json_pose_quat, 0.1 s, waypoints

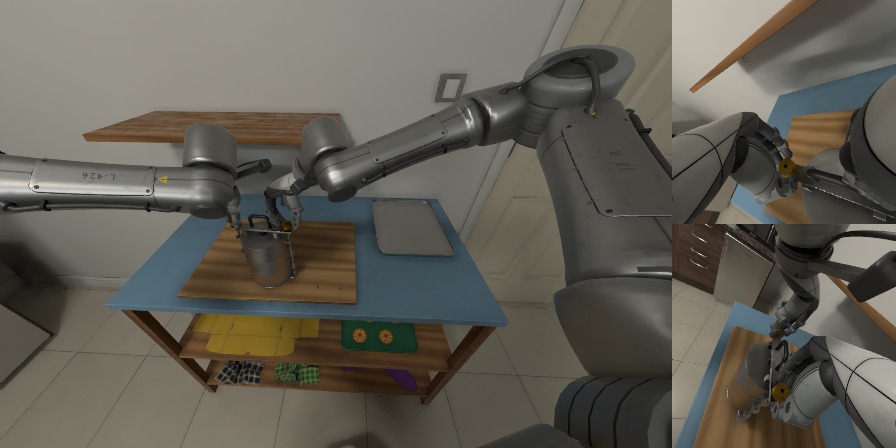R 594 -7 211, 0 0 -100, 67 74 0, 27, tips 15 29 134, 25 72 135, 7 72 135, -11 44 71. L 639 120 212, 0 0 -100, -91 -40 0, 26, tips 15 -30 134, 26 -72 135, 7 -72 136, -11 -44 71. Base. Head -14 38. Camera 140 -21 553, 76 -19 -62, -24 -97 0
{"right": {"position": [0.594, -0.007, 0.211], "rotation": [0.002, -0.359, -0.933, -0.001], "gripper": 0.027, "thumb": [0.015, 0.029, 0.134], "index": [0.025, 0.072, 0.135], "middle": [0.007, 0.072, 0.135], "ring": [-0.011, 0.044, 0.071]}, "left": {"position": [0.639, 0.120, 0.212], "rotation": [0.001, -0.838, 0.546, 0.003], "gripper": 0.026, "thumb": [0.015, -0.030, 0.134], "index": [0.026, -0.072, 0.135], "middle": [0.007, -0.072, 0.136], "ring": [-0.011, -0.044, 0.071]}, "base": [0.000, 0.000, 0.000], "head": [-0.241, 0.662]}

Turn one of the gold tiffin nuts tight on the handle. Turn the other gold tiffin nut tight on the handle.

{"right": {"rotation": [0.003, -0.360, -0.933, -0.002], "gripper": 0.025, "thumb": [0.015, 0.031, 0.134], "middle": [0.007, 0.071, 0.135]}, "left": {"gripper": 0.024, "thumb": [0.015, -0.032, 0.134], "index": [0.026, -0.071, 0.135], "middle": [0.007, -0.069, 0.136], "ring": [-0.011, -0.044, 0.070]}, "head": [-0.238, 0.661]}
